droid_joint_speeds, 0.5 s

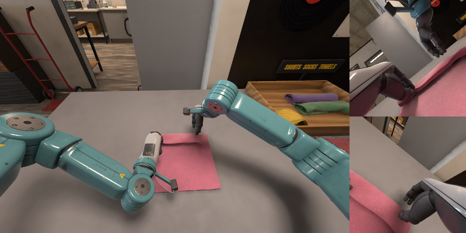R joints 71 25 -58 102 41 -93 61, 557 -86 874, -14 9 -99, 99 1 -14, 27, tips 15 26 124, 21 68 125, 4 68 125. L joints 89 22 -123 123 -15 -102 121, 509 59 851, 67 -9 -74, -74 -1 -67, 0, tips 16 -38 125, 22 -49 125, 6 -50 126. Torso joints 226. Base. Head 0 43. Camera 186 0 1285, 73 0 -68, 0 -100 0

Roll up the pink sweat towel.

[-0.09, 0.01, -0.04, -0.01, -0.09, 0.10, 0.01, 0.73, 0.000, 0.000, 0.000, 0.000, 0.000, 0.000, 0.000, 0.000, 0.000, 0.00, 0.00, 0.00, 0.00, 0.00, 0.00, 0.00, 1.00, 0.000, 0.000, 0.000, 0.000, 0.000, 0.000, 0.000, 0.000, 0.000, 0.000, 0.000, 0.000, 0.000, 0.00, 0.00]
